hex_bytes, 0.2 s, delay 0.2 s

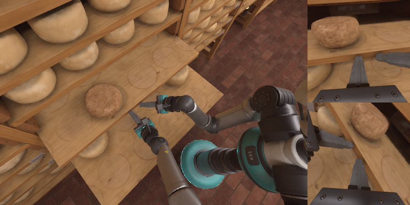R -25 678 290, -79 58 21, -7 -42 90, 0. L -75 680 245, -54 43 72, 79 -4 61, 0. Camera 813, 4 91 41, 100 -4 0

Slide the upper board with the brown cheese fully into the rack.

85D93C97874B862890FFF8867C59B58A58D57CAFFF
